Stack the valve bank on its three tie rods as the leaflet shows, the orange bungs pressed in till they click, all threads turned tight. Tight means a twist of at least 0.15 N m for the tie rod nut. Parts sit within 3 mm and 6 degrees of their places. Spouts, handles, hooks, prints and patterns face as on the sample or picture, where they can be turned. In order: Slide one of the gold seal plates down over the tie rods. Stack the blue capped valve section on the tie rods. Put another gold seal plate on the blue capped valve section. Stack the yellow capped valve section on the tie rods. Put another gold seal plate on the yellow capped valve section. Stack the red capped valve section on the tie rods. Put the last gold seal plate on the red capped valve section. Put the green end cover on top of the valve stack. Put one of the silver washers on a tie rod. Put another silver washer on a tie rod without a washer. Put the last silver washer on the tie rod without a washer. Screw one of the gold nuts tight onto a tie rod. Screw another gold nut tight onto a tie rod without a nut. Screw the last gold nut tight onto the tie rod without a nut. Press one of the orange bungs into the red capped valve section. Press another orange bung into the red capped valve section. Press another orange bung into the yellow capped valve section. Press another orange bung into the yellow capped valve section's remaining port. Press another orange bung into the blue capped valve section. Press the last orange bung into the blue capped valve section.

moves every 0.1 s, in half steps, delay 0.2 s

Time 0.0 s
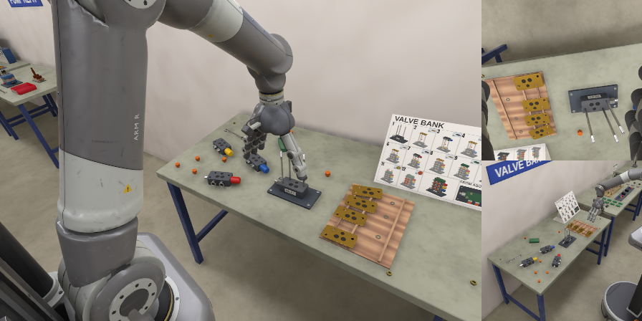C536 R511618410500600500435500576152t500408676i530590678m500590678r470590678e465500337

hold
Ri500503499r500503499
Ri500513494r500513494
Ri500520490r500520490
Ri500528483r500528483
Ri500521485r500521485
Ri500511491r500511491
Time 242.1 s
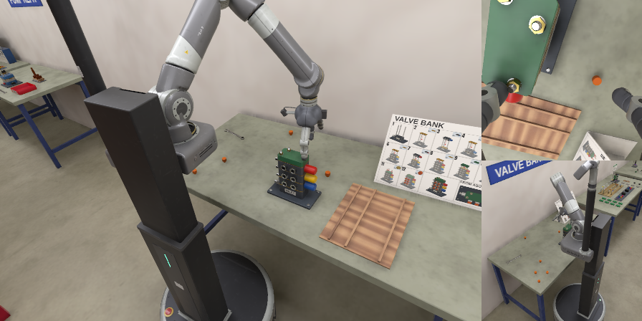C536 R547659486500600500537500593116t500428675i530624657m500568678r470624657e481519504

R509500540
R526500526t500503501
R538500507t500504501
R542502485
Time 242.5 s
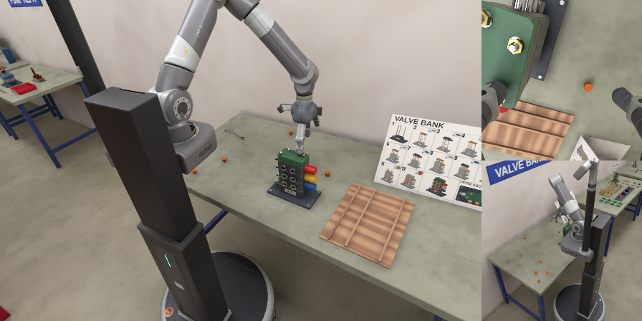C536 R546659493500600499537500593117t500428675i530624657m500568678r470625657e478519506

R540502471
R518502480t500499500
Rt500497500
hold
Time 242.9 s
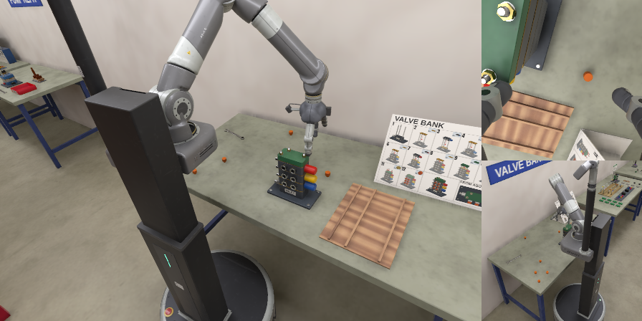C536 R553660490500600499538501593112t500432676i530624657m500568678r470625657e483522506

hold
R492500484
R479500470e496490490
R470500477t500499499
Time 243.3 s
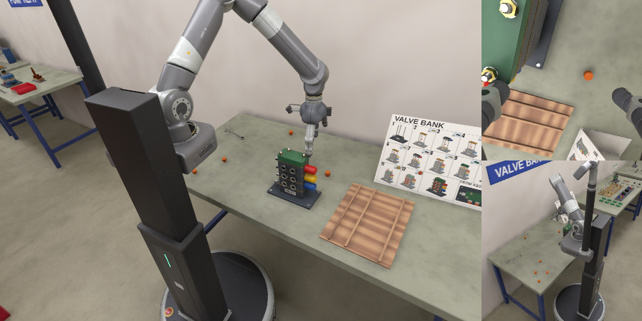C536 R553660489500600500537500593114t500430676i530624657m500568678r470625657e483522506

R466500495
R466500515
R472500526t500501500
R489500536
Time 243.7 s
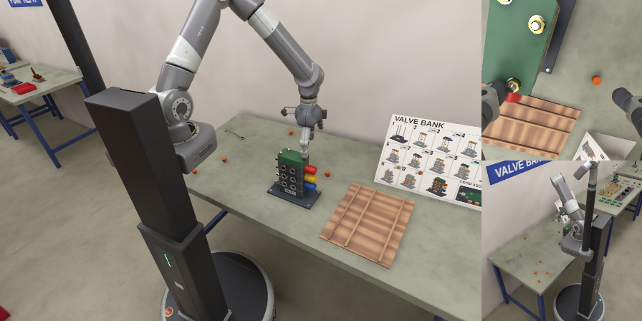C536 R547659486500600500537500593116t500428675i530624657m500568678r470625657e481519504

R507502540t500503501
R524502526
R538500507
R538500485
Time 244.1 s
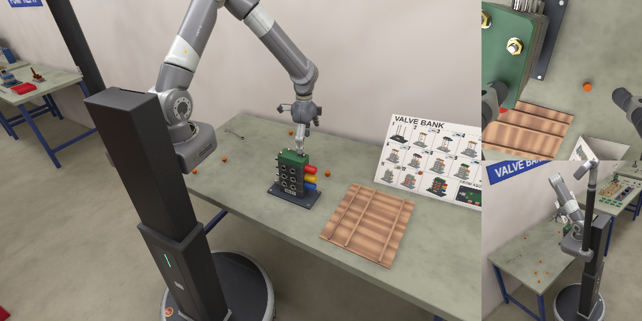C536 R546659493500600500537500593115t500429676i530624657m500568678r470625657e478519506

R529500469
R507500464t500499500
R485500462e502492486
R472500476e490488490
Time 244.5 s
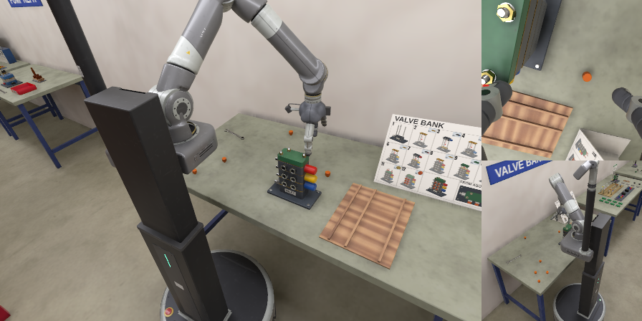C536 R553659490500600499537500593113t500432676i530624657m500568678r470625657e483522506

R466502491t500498499e484486494
R472500498t500499500
R480500500
hold
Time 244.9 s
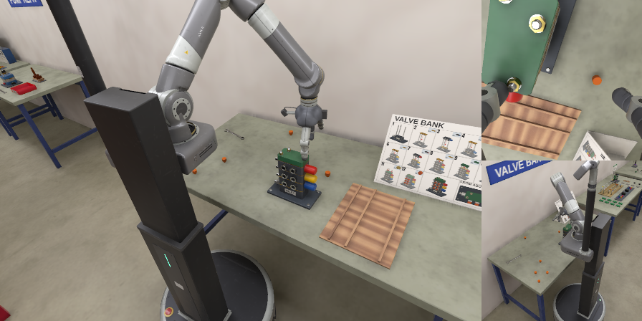C536 R547659485500600500537500593116t500429676i530624657m500568678r470625657e481519503

R498500498t500501500
hold
hold
R500486500t500504500m500496500
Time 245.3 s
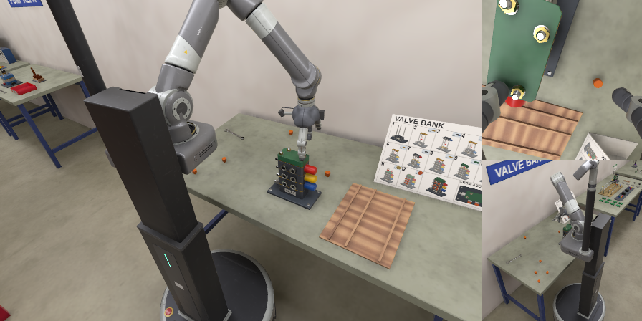C536 R546660485500600500537500593115t500429676i530624657m500568678r470625657e480518503

R498474498500502500500t500512500m500488500
R494476486500514500500m500488500
R489488468500528500500t500509500m500488500
R489502454500542502500t500505500m500488500
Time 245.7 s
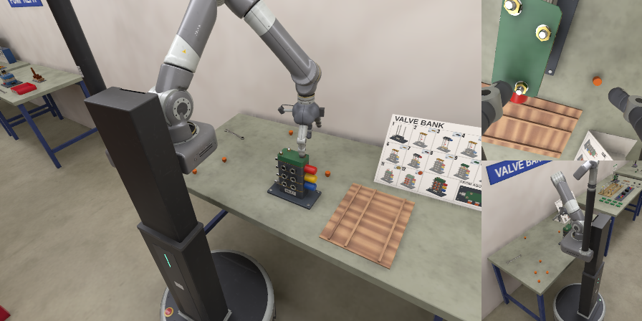C536 R545656484501600500539500592102t500436676i530624657m500561678r470625657e478517502

R487512448500550502500t500505500m500488495
R489514462500536500500t500506500m500488490e510510506
R494510482500516500500t500508500m500487483
R496508496t500509498m500488487
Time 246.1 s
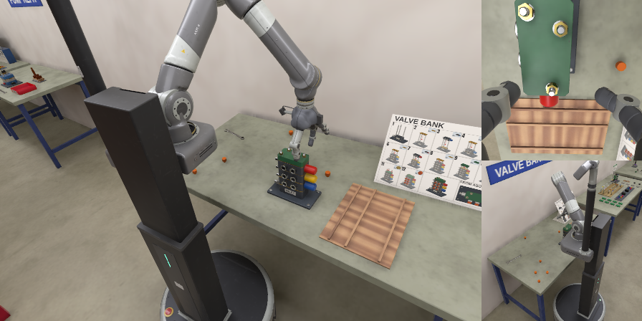C536 R543657474500600500566500575079t500443676i530624657m500545675r470624657e479517501

Rt500512491m500489492
Rt500512487m500490498
Rt500512484m500494499
Rt500511489m500495500
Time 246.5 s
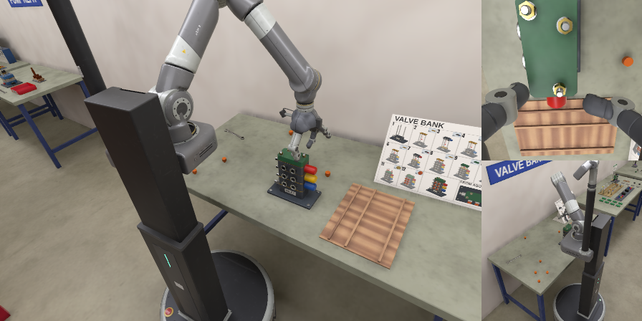C536 R542658473500600500569500573052t500455671i530624657m500530660r470625657e480518502

Rt500508494m500497500
Rt500506498
Rt500505500
Rt500505501m500499500
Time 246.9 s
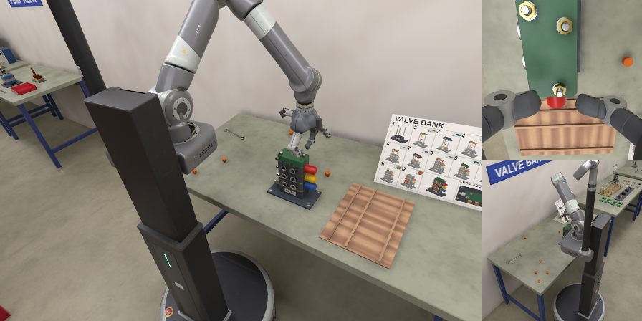C536 R542658473500600500568500573033t500468657i530624657m500524660r470625657e480518502

hold
R500502500m500497500
R500512500500498500500t500504500m500495500
R500522498500496498500t500504500
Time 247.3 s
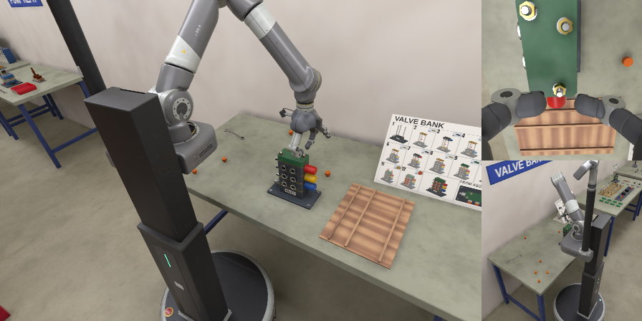C536 R542658473500600500568500573027t500473658i530624657m500523660r470625657e480518502

R500522498500496498500t500504500m500495500
R500514498500496500500t500504500m500495500
R500508500t500504500m500495500
Rt500504500m500495500
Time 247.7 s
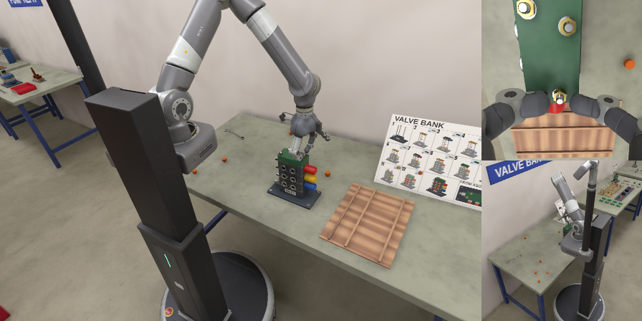C536 R542662473500600500567500575017t500477658i530624657m500517660r470625657e482519502

Rt500504500m500495500
Rt500505499m500495500
Rt500505499m500500501
Rt500505500m500501500
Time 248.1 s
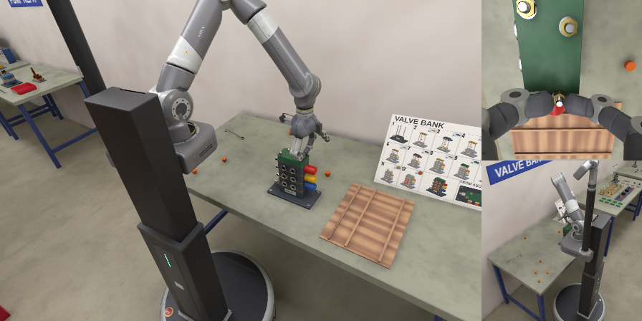C536 R542663473500600500566500575008t500481658i530624657m500512660r470625657e483520502

Rt500502498i500498502m500494497r500498502
R500500500500506500500t500502498i500496504m500492496r500496504
R500500500500538500500t500503497i500494505m500491495r500494505
R500500500500574500500i500496503m500491495r500494505e495522540
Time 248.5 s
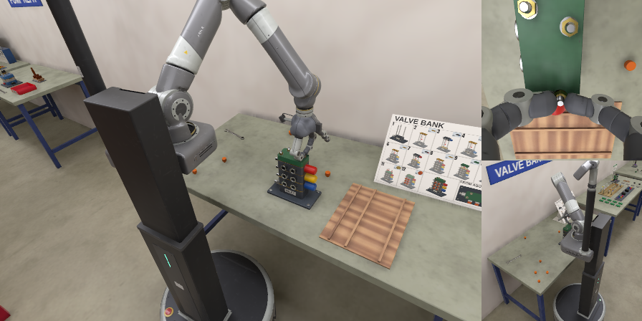C536 R542663473500600500566500575006t500483658i530624658m500512661r470624658e483520502

R500500498500588500500t500505497m500490495
R500500498500590500500i500496503r500495503
R500500498500590500500t500506497i500495504m500489494r500496503e493534548
R498500498500590500500i500494504m500488494r500496503
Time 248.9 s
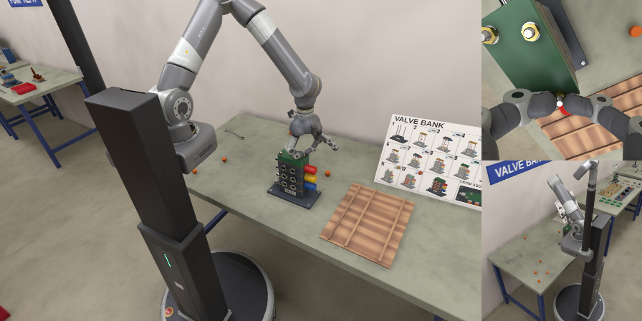C536 R542663473500600500596500529006t500483658i530619662m500512660r470618663e482524509

R498500500498590500500
R498500500500590500500t500507496i500497502m500487493r500497502
R498500500500588500500m500486492e493544544
R498500500500582500500t500508495i500498502m500485491r500497502
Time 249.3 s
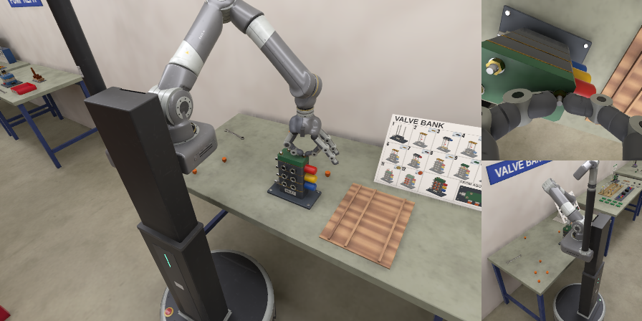C536 R543663473500600500592500460006t500483658i530612666m500511661r470613666e481531519

R498500500500550500500
R498500500500516500500t500509495i500497502m500484490r500498502
hold
Rt500510494m500482489r500497501
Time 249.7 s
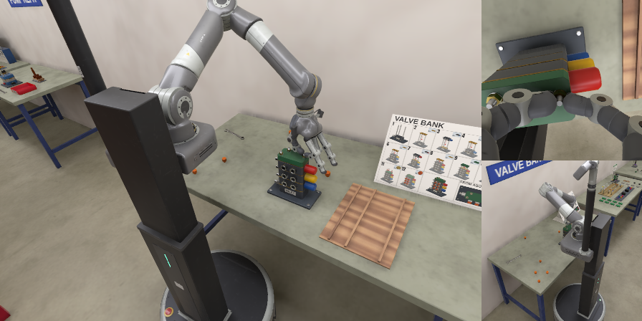C536 R542663472500600500562500422006t500483658i530611668m500511661r470610668e480539526

Rt500508496i500499500m500486492r500499500
Rt500503499i500501500m500495498r500501499
Rt500499500m500501500
Rt500497500m500502500
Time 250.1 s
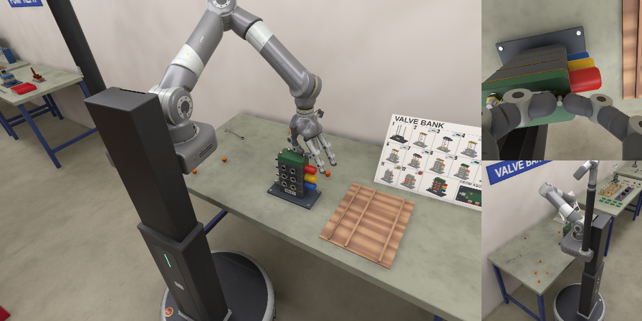C536 R542663472500600500563500422006t500483658i530608669m500512661r470608669e480539526

Rt500496500i500499500m500504500r500501500
Rt500495500m500505500
Rt500498500i500507494m500506500r500507495
R502500500i500512491m500504499r500510492
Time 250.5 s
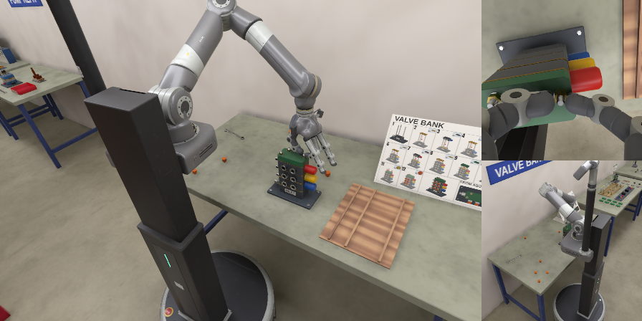C536 R542663472500600500563500422011t500480659i530609669m500514661r470611668e479539526

Ri500512491m500502499r500510492
Ri500509493r500508493
hold
Ri500503497r500503497
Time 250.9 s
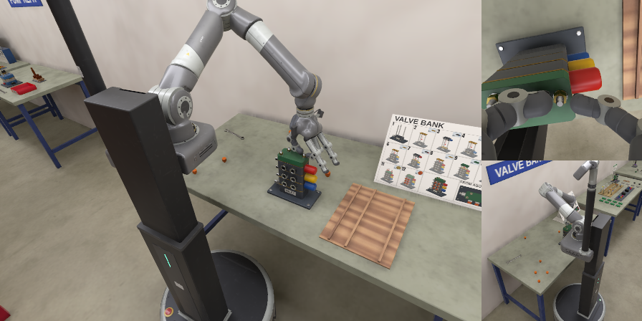C536 R542663472500600500563500422017t500479658i530620661m500519660r470620661e480539526

Rt500501499
hold
Ri500501499
R500500500500494500500
R500500500500462500500
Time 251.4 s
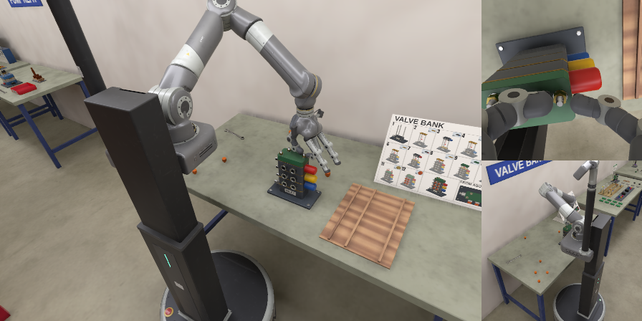C536 R542663472500600500563500422016t500479658i530624657m500519660r470624657e480539526

R500500500500426500500
R500500500500412500500e505462464
R500500502500410500500
R500500502500410500500
